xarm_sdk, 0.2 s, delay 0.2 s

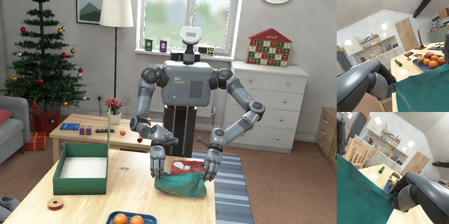R 708 -183 135, 43 2 -90, 89 -16 43, 0, tips 14 46 121, 24 55 124, 6 58 125, -13 51 121. L 737 12 148, 37 -32 -87, -91 8 -41, 0, tips 14 -47 120, 24 -54 124, 6 -55 124, -13 -49 121. Base. Camera 2046 -319 917, -94 11 -34, 9 99 7
right.set_servo_cartesian([708.4, -183.2, 134.5, 154.7, -4.8, 82.3])
right.set_gripper_position(0)
right.move_thumb(14.3, 46.1, 120.8)
right.move_index(24.2, 54.5, 124.2)
right.move_middle(5.6, 57.9, 125.2)
right.move_ring(-12.9, 50.7, 120.9)
left.set_servo_cartesian([736.6, 12.0, 148.4, -154.8, -15.0, -101.9])
left.set_gripper_position(0)
left.move_thumb(14.3, -46.6, 120.3)
left.move_index(24.1, -53.6, 124.3)
left.move_middle(5.6, -55.2, 124.2)
left.move_ring(-12.8, -49.3, 121.1)
base.move(0.0, 0.0, 0.0)

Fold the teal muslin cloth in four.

right.set_servo_cartesian([733.2, -187.1, 123.4, 154.6, -4.8, 82.3])
right.move_thumb(20.5, 67.6, 109.7)
right.move_index(23.3, 38.8, 117.1)
right.move_middle(5.6, 47.2, 120.2)
right.move_ring(-13.0, 51.0, 120.9)
left.set_servo_cartesian([761.1, 8.1, 137.0, -154.7, -15.0, -101.8])
left.move_thumb(20.3, -67.3, 109.4)
left.move_index(23.1, -37.9, 117.0)
left.move_middle(5.6, -46.3, 119.8)
left.move_ring(-12.9, -49.7, 121.1)
